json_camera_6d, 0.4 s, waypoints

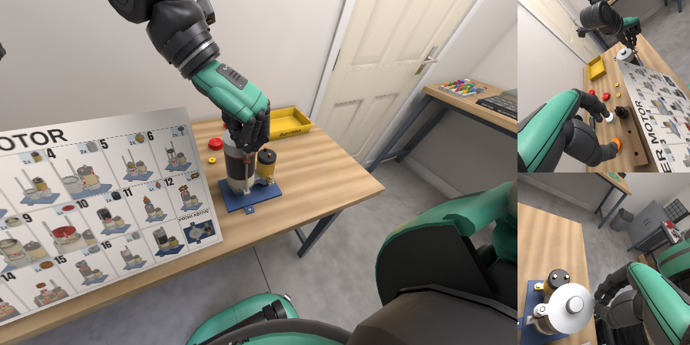R -25 -56 325, -6 67 74, 98 19 -10, 4, tips 14 37 124, 24 57 126, 6 54 125, -10 43 56, -22 42 51. L -369 -133 204, -6 66 75, -83 38 -40, 41, tips 15 -19 124, 24 -75 126, 6 -75 126, -10 -40 66, -21 -39 59. Base. Camera 421, 5 -66 -75
{"right": {"position": [-0.025, -0.056, 0.325], "rotation": [0.203, -0.717, 0.667, 0.977, 0.188, -0.095], "gripper": 0.004, "thumb": [0.014, 0.037, 0.124], "index": [0.024, 0.057, 0.126], "middle": [0.006, 0.054, 0.125], "ring": [-0.010, 0.043, 0.056], "little": [-0.022, 0.042, 0.051]}, "left": {"position": [-0.369, -0.133, 0.204], "rotation": [0.549, 0.650, -0.525, -0.834, 0.380, -0.401], "gripper": 0.041, "thumb": [0.015, -0.019, 0.124], "index": [0.024, -0.075, 0.126], "middle": [0.006, -0.075, 0.126], "ring": [-0.010, -0.040, 0.066], "little": [-0.021, -0.039, 0.059]}, "base": [0.000, 0.000, 0.000]}

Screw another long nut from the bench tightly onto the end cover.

{"right": {"position": [-0.024, -0.056, 0.322], "rotation": [-0.532, -0.644, 0.550, 0.845, -0.365, 0.390], "gripper": 0.017, "thumb": [0.014, 0.031, 0.124], "index": [0.024, 0.062, 0.126], "middle": [0.006, 0.064, 0.125], "ring": [-0.010, 0.042, 0.060], "little": [-0.021, 0.039, 0.054]}, "left": {"position": [-0.369, -0.133, 0.204], "rotation": [0.544, 0.653, -0.527, -0.837, 0.374, -0.400], "gripper": 0.042, "thumb": [0.015, -0.019, 0.124], "index": [0.024, -0.075, 0.126], "middle": [0.006, -0.075, 0.125], "ring": [-0.010, -0.041, 0.066], "little": [-0.022, -0.039, 0.059]}, "base": [0.000, 0.000, 0.001]}
